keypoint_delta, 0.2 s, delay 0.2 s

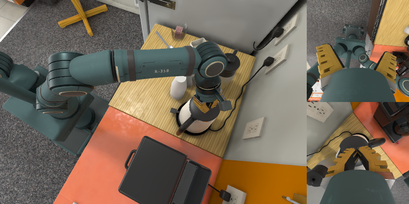R 158 527 158, 19 93 -32, -85 0 -52, 0. L -408 310 571, 0 100 0, 88 0 -48, 87. Camera 814, -5 95 31, 100 5 0

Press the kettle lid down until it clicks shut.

R518526517501499499501499499 L500500500504500498496500502
